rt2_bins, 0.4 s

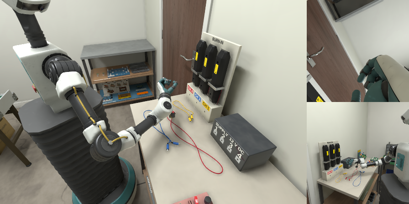R 490 -347 245, 92 3 40, 5 98 -19, 7, tips 17 31 106, 18 63 108, 6 43 75, -10 40 66, -21 39 60. Base. Camera -114 -837 660, 54 60 -59, 72 -69 -3

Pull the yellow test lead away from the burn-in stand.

0 139 114 102 168 161 105 237 128 128 128 128 128 128 128 128 128 128 128 128 128 128 128 128 128 128
